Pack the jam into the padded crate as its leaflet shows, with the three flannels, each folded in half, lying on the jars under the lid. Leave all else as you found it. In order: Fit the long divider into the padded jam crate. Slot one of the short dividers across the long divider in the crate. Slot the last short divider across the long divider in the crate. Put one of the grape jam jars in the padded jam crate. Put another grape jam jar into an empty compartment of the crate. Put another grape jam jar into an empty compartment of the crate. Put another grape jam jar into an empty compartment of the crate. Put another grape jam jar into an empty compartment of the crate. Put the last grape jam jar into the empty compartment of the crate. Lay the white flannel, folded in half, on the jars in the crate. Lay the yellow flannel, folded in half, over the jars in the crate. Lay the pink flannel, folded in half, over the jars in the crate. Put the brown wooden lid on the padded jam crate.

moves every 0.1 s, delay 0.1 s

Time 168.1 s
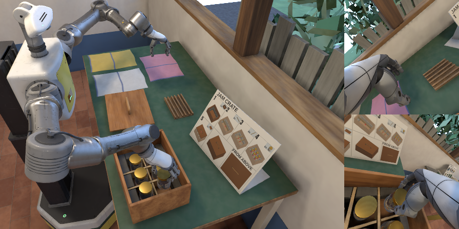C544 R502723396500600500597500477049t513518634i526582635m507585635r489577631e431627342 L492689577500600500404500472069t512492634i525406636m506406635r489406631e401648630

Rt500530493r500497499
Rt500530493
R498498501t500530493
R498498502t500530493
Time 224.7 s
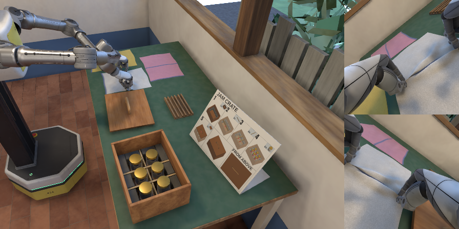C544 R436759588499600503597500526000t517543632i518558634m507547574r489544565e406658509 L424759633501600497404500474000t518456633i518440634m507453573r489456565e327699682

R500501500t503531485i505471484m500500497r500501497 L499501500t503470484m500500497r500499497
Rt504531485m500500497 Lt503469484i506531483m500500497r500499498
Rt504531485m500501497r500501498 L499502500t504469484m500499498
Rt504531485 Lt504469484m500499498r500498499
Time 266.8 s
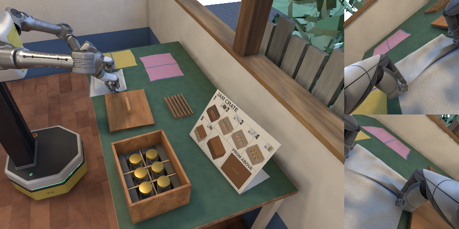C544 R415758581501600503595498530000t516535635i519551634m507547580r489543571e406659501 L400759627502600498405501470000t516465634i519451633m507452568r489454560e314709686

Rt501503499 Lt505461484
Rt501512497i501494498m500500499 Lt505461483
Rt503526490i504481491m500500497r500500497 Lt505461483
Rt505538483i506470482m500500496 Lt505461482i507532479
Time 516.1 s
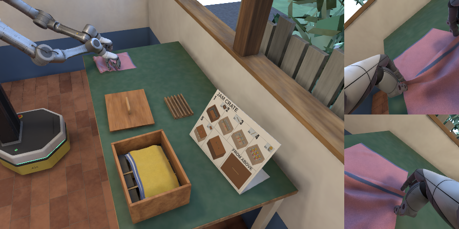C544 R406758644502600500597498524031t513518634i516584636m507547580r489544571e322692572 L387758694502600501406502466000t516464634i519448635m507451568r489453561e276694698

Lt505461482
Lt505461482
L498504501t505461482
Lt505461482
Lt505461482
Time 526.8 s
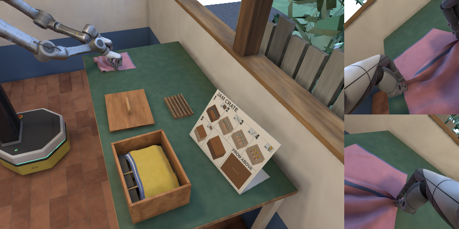C544 R412758646502600500597498524000t515531634i520546632m507548568r489546560e325689577 L387758694502600501406502466000t516464634i519448635m507451568r489453561e275694698

R498488499t504537484 L498489500t505461482
R497489499t504537484 L498489499t505461482
R497490498500499500500t504537484 L499490499t505461482
R497491499t504537484 L499490499t505461482
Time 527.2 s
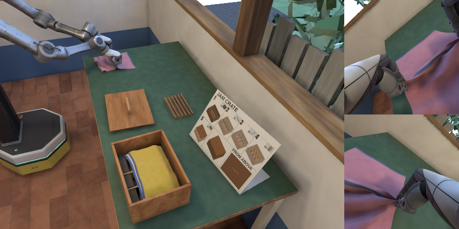C544 R411753646503600500597497524000t515531634i520546632m507548568r489546560e325689575 L387754695502600501406502466000t516464634i519448635m507451568r489453561e275694700

R497490499501499500500t504537484 L499490500t505461482
R497490498501499500500t504537484 L499490500t505461482
R497490498500498500500t504537484 L499490500t505461482
R496491499t504537484 L499490499t505461482
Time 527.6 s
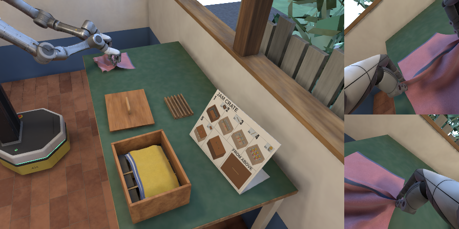C544 R411749646503600501597497526000t515531634i520546632m507548568r489546560e325690572 L387751695502600501406502466000t516464634i519448635m507451568r489453561e274693701

R496491499t504537484 L499491500t505461482
R496490499500499500500t504537484 L499491500t505462482
R497490499500498501500t504537484 L499490500t505461482
R497491498t504537484 L499491499t505461482
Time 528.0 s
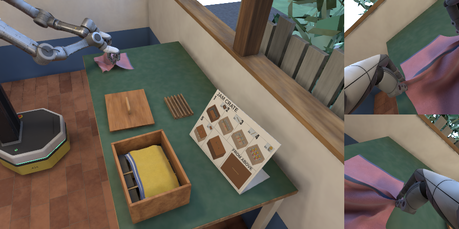C544 R409746645503600501596497527000t515531634i520546632m507548568r489546560e326690570 L387747695502600501406502466000t516464634i519448635m507451568r489453561e274693702

Rt504537484 L499494500t505461482
Rt504537484 Lt505461482
Rt504537484 Lt505461482
Rt504537484 Lt505462482
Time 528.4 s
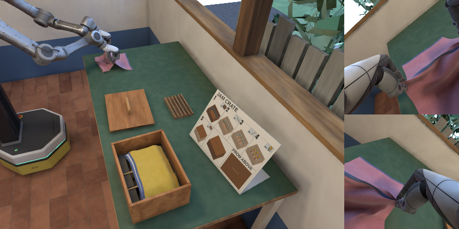C544 R409744645502600501596498529000t515531634i520546632m507548568r489546560e326689569 L387745695502600501406502466000t516464634i519448635m507451568r489453561e275693702

R499498500t504537484 Lt505462482
Rt504537484 Lt505461482
Rt504537484 Lt505461482
Rt504537484 Lt505461482
Rt504537484 Lt505462482
R498497499500500499500t504537484 L499496499t505462482
R497491499500499499500t504537484 L498490499500500499500t505461482
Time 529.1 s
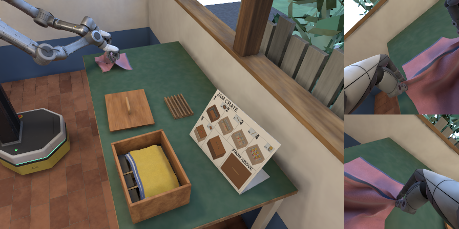C544 R409744645502600501596498529000t515531634i520546632m507548568r489546560e326689569 L387745695502600501406502466000t516464634i519448635m507451568r489453561e275693702

R496484498t504537484 L497484500t505461482
R495480498501499499500t504537484 L496481500t505461482
R495479498t504537484e505495493 L496479500501500499500t505462482
R495479498500499499500t504537484 L496478500t505462482
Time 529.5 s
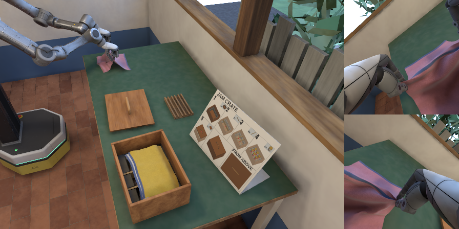C544 R408738645503600502595496530000t515531634i520546632m507548568r489546560e326690566 L386739694503600501406503466000t516464634i519448635m507451568r489453561e274692704

R495478498t504537484 L497478499t505462482
R495479498500499500500t504537484 L497479499500500499500t505461482e503495507
R495479498500499499500t504537484 L496479499t505461482
R495479498500499499500t504537484 L495478499500500499500t505462482
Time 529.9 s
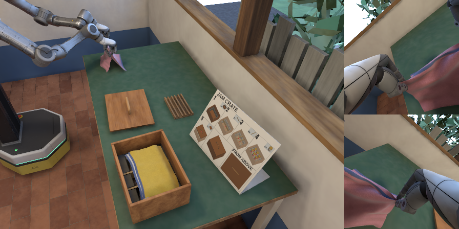C544 R406730644504600502595495531000t515531634i520546632m507548568r489546560e328688563 L385730694504600502406505466000t516464634i519448635m507451568r489453561e273691707

R495478498501499499500t504537484 L495478499501500499500t505462482
R494478498501499499500t504537484 L495478499501499499500t505462482
R494479497t504537484 L495479498501500498500t505461482
R494479498500500498500t504537484 L495479498t505461482
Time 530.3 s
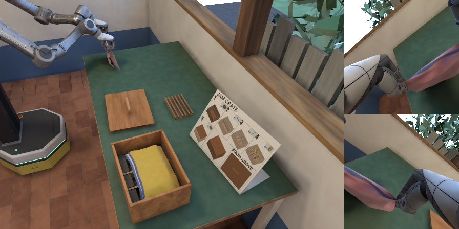C544 R404721643506600503594493532000t515531634i520546632m507548568r489546560e329687560 L384722694506600503406507466000t516464634i519448635m507451568r489453561e273691709

R494479498501499498500t504537484 L494479498500500499500t505462482
R494479498501499498500t504537484 L494478498500500498500t505462482
R494479497t504537484 L495479498501500498500t505462482
R495480497500500499500t504537484e506493497 L495480499t505462482
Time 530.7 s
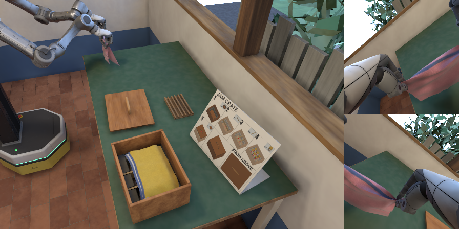C544 R402712643509599504594490533000t515531634i520546632m507548568r489546560e329687558 L382713693509600503406510466000t516464634i519448635m507451568r489453561e272690710

R496483498500500499500t504537484 L496482499501500499500t505462482
R496486499500500499500t504537484 L496486499t505462482
R497489499t504537484 L497490499t505462482
Rt504537484 L498494499t505462482
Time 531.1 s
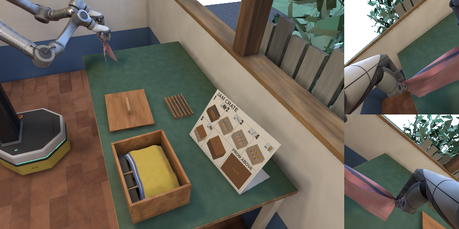C544 R401705642511599504594488533000t515531634i520546632m507548568r489546560e331685557 L381706693511599504407512466000t516464634i519448635m507451568r489453561e273689711

Rt504537485 Lt505462482
Rt504537485 Lt505462482
Rt504537484 Lt505462482
Rt504537484 Lt505462482
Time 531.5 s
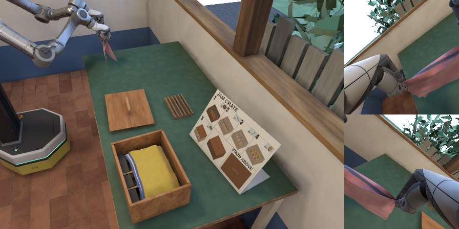C544 R401704642511599504594488533000t515532634i520546632m507548568r489546560e331685557 L380705693511599504407511466000t516464634i519448635m507451568r489453561e273689711

Rt504537484 Lt505462482
Rt504537485 Lt505462482
Rt504537485 L499499500500500499500t505462482
Rt504537484 Lt505462482
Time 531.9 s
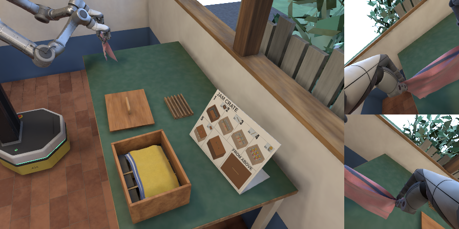C544 R400704642511599504594488533000t515532634i520546632m507548568r489546560e331685557 L380705693511599504407511466000t516464634i519448635m507451568r489453561e273689711

Rt504537484 L498499500t505462482
Rt504537484 Lt505462482
Rt504537485 Lt505462482
Rt504537485 Lt505462482
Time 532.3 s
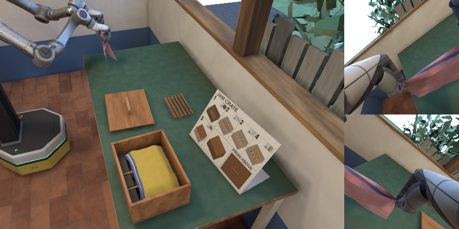C544 R400704642511599504594488533000t515532634i520546632m507548568r489546560e331685557 L380705693511599504407512466000t516464634i519448635m507451568r489453561e273689712

Rt504537484 Lt505462482
Rt504537484 Lt505462482
Rt504537484 Lt505462482
Rt504537485 Lt505462482
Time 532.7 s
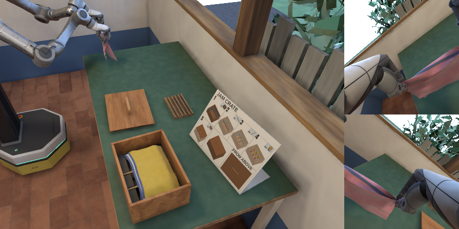C544 R401704642511599504594488533000t515532634i520546632m507548568r489546560e331685557 L380705693511599504407512466000t516464634i519448635m507451568r489453561e273689712

Rt504537485 Lt505462482
R498499500500499499500t504537484 Lt505462482
R499496500t504537484 L500496500t505462482
R501490500t504537484 L501490501t505462482e506493504
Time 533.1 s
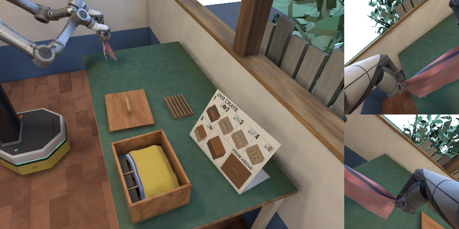C544 R400704642511599504594488533000t515532634i520546632m507548568r489546560e331685556 L380705693511599504407512466000t516464634i519448635m507451568r489453561e273689712

R503483502501500499500t504537485 L503483502501500499500t505462482
R504478503501500498500t504537485 L504479503501500498500t505462482
R504475503t504537484 L504476504t505462482
R505474503501500498500t504537484 L505474504500500498500t505462482
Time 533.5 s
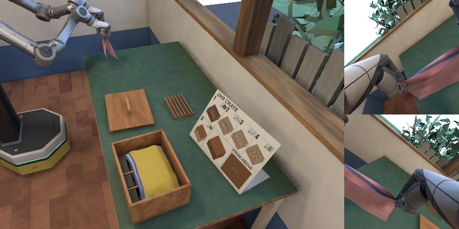C544 R402698642513599505593486533000t515532634i520546632m507548568r489546560e333683557 L382699694513599505407514466000t516464634i519448635m507451568r489453561e275686713

R505475504t504537484 L505474504501500498500t505462482
R505475504501500498500t504537485 L505474503501500498500t505462482
R505474503500500498500t504537485 L504475503501500498500t505462482
R504475503500500498500t504537484 L504475504501500498500t505462482
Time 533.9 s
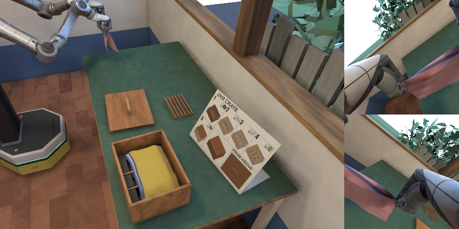C544 R405688644515599506593484533000t515532634i520546632m507548568r489546560e336678560 L384689695515599506407516466000t516464634i519448635m507451568r489453561e279682714

R504476503501500498500t504537484 L504477504501500498500t505462482
R504480503t504537484e508488504 L504480503t505462482
R503483501500500499500t504537485 L503484502500500499500t505462483
R502487501500500499500t504537485 L502487501t505462483
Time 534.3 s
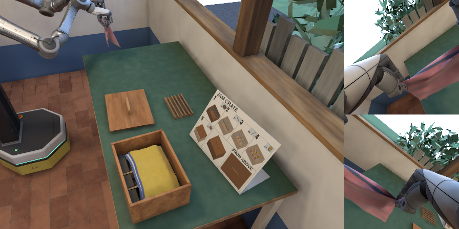C544 R407679646517598507592481533000t515532634i520546632m507548568r489546560e340673562 L387679697518598507408519467000t516464634i519448635m507451568r489453561e283677715

R500491501t504537484 L501491500501500499500t505462482
R499496500t504537484 L499495500t505462482
R499498500500500499500t504537484 Lt505462482
Rt504537485 Lt505462483
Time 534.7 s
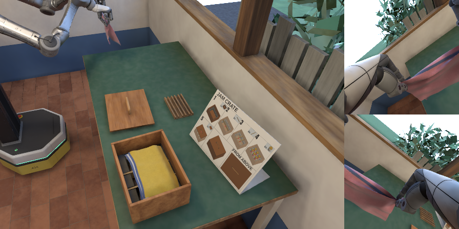C544 R408675646518598507592481533000t515532634i520546632m507548568r489546560e341671563 L388676697518598507408520467000t516464634i519448635m507451568r489453561e284676715

Rt504537485 Lt505462483
Rt504537484 Lt505462483
Rt504537484 Lt505462482
Rt504537484 Lt505462482 B500497500
